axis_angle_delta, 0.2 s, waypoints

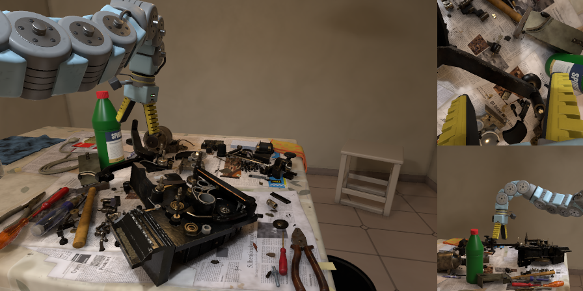R 666 -152 179, 5 22 -97, 44 87 22, 91. Base. Camera -91 -376 380, 95 -2 -32, -2 -100 0

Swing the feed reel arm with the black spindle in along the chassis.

position: 0.2 0.9 -3.7; rotation: 0.08 0.24 -0.97 5.3; gripper: 8.0
base: 0.0 0.0 0.0
